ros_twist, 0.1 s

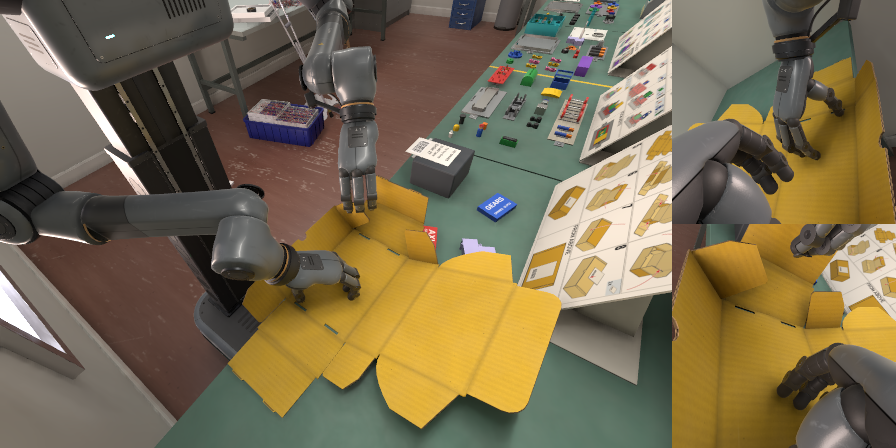R 425 -45 818, -1 1 -100, 57 82 1, 73, tips 16 1 123, 28 90 125, 6 90 124, -17 92 121. L 393 110 928, 6 2 -100, -56 83 -2, 49, tips 17 -14 123, 27 -80 125, 6 -80 124, -16 -80 121. Base. Camera 664 -266 1347, -45 51 -73, 80 60 -6

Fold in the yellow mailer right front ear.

right_twist: {linear: {x: 0.000, y: 0.000, z: 0.000}, angular: {x: 0.00, y: 0.00, z: 0.00}}
right_gripper: {position: 0.072}
right_thumb: {thumb_x: 0.000, thumb_y: 0.000, thumb_z: 0.000}
right_index: {index_x: 0.000, index_y: 0.000, index_z: 0.000}
right_middle: {middle_x: 0.000, middle_y: 0.000, middle_z: 0.000}
right_ring: {ring_x: 0.000, ring_y: 0.000, ring_z: 0.000}
left_twist: {linear: {x: -0.041, y: -0.040, z: -0.029}, angular: {x: -0.14, y: -0.09, z: 0.71}}
left_gripper: {position: 0.050}
left_thumb: {thumb_x: 0.000, thumb_y: 0.000, thumb_z: 0.000}
left_index: {index_x: 0.000, index_y: 0.000, index_z: 0.000}
left_middle: {middle_x: 0.000, middle_y: 0.000, middle_z: 0.000}
left_ring: {ring_x: 0.000, ring_y: 0.000, ring_z: 0.000}
cmd_vel: {linear: {x: 0.000, y: 0.000}, angular: {z: 0.00}}
